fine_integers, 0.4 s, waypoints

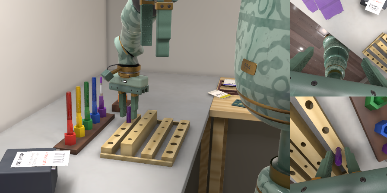R 313 -419 855, 0 0 -100, 73 -69 0, 28. L 350 49 1139, 0 0 -100, 0 -100 0, 110. Base. Camera 506 709 1238, -20 -94 -28, -98 21 2
31305,-41860,85538,-28827,-12420,-93,2814,35005,4921,113860,-31410,-9,15,11000,0,0,0

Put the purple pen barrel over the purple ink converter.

31314,-41841,85096,-28304,-13520,-58,2814,35005,4941,113849,-31410,-10,10,11000,-8,1,-1
